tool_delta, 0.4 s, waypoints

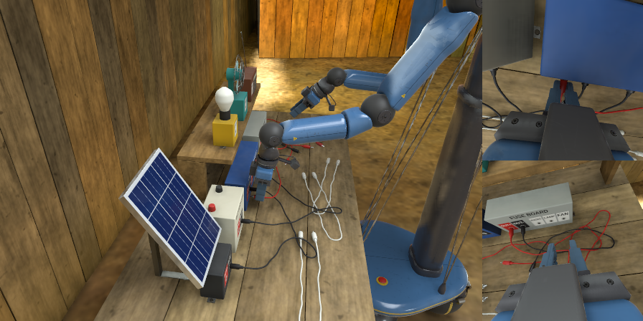R 220 642 1469, -69 72 12, 17 0 99, 28. L 58 720 983, -13 99 3, 17 0 98, 12. Base. Camera 769, 0 51 86, 100 1 0

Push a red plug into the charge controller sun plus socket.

R500500500 L518499502500500500488 B500500500
